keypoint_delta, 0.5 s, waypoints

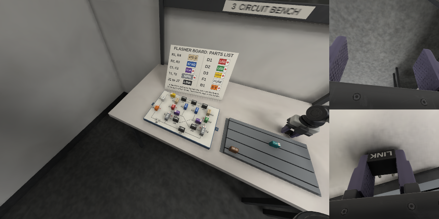R 686 555 276, 0 100 0, 75 0 -66, 32. L -564 289 66, 0 100 0, 43 0 90, 94. Base. Head -25 52. Camera 552, 0 79 62, 100 0 0

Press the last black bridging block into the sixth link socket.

R500454500524500479476500521 L500500500 B500500500
